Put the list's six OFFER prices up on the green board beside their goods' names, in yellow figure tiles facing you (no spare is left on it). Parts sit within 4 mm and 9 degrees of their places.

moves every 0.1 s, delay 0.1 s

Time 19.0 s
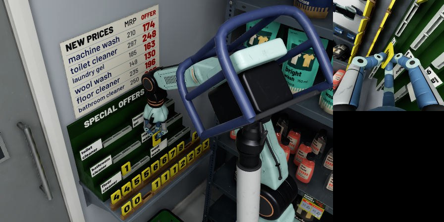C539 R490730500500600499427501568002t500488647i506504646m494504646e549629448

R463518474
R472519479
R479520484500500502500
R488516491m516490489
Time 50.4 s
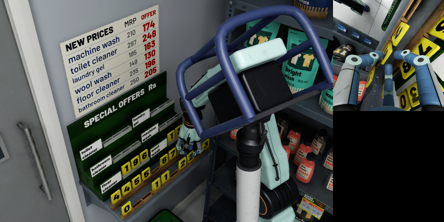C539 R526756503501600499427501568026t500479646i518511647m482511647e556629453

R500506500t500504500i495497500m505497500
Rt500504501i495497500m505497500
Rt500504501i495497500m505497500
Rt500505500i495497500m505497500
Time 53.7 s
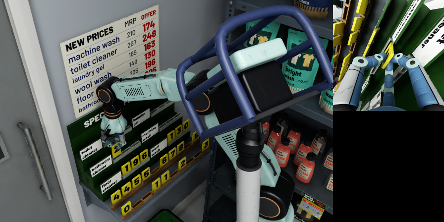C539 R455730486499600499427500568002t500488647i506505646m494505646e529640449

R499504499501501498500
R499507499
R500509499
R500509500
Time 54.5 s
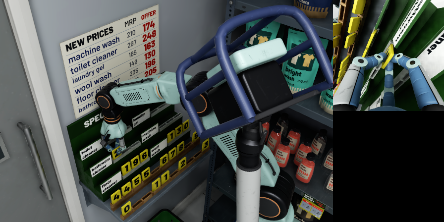C539 R455735486500600500428500569003t500487647i506505647m494505646e527642450

Rt500496499i504502499m496502499
Rt500494499i507503500m493503500
Rt500496499m493503500
Rt500499500m495502501
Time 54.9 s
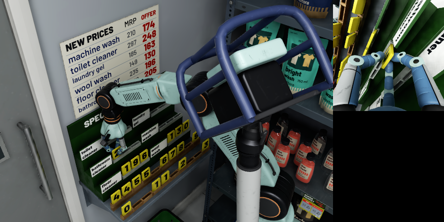C539 R455735486500600500428500569015t500481646i512508646m489508646e527642450

R500499500t500498500i505502500m494502500
R500493500m496502500
R500486499m497501500
R501483496i502501500
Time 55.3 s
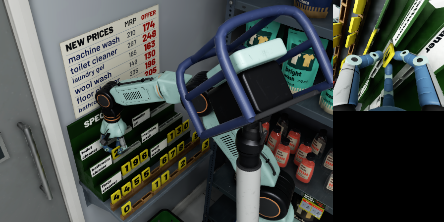C539 R455733486500600500428500569024t500479646i517510646m483510646e528642450

R503483491
R505492479
R508503467
R510512458
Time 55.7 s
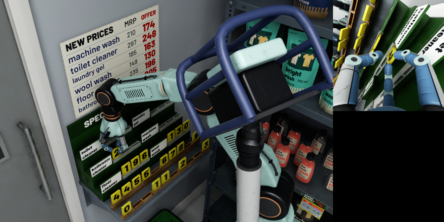C539 R456729480500600500428500569026t500479646i518511646m482510646e531638447

R512517454
R512521453
R511523453499499499500
R511524455
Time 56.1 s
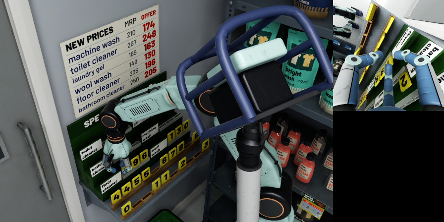C539 R462737460500600500427500569026t500479646i518511646m482510646e535633439

R510525459
R509525465
R506522475
R503518486
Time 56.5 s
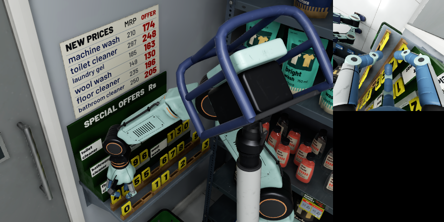C539 R466747443501600500427501568026t500479646i518511646m482510646e535632434

R501513495
R501506499
hold
hold
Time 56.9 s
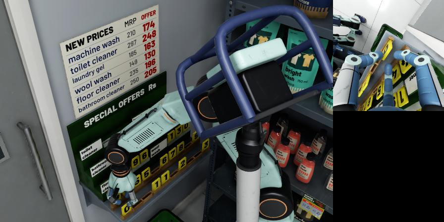C539 R467752440501600500427501568026t500479646i518511646m482510646e533633434

hold
R499506501
R499512501
R500513500
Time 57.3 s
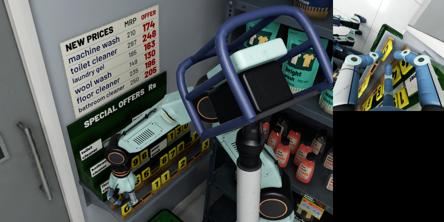C539 R466753441501600499427501568026t500479646i518511646m482510646e532634434

R500511500t500504500i497498500m504498500
R500508500
R500506500t500504500i496498500
Rt500504500i496498500m504498500
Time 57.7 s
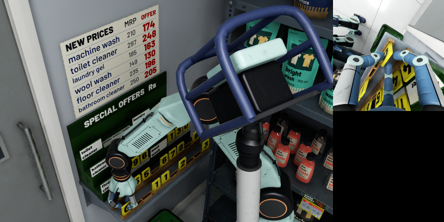C539 R466758441501600499427501568019t500482646i516509646m485509646e530636434

Rt500504500i496498500m504498500
Rt500504500i496498500m504498500
Rt500504500i496497500m504498500
Rt500499500i496497500m504497500
